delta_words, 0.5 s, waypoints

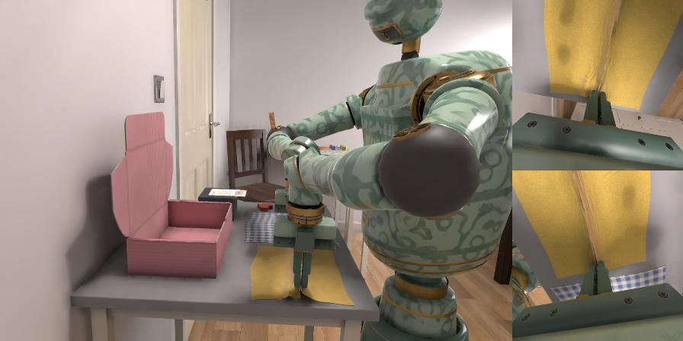R 107 336 822, -1 100 -1, -100 -1 7, 3. L 94 335 621, -1 100 0, 100 1 -7, 3. Base. Camera 369, 0 20 98, 100 -2 0

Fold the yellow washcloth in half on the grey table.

R right 26 up 74 tipnear 1 ccw 1 tipright 18 close 1 L right 29 up 75 near 2 tipnear 1 ccw 1 tipright 19 close 1 B500500500
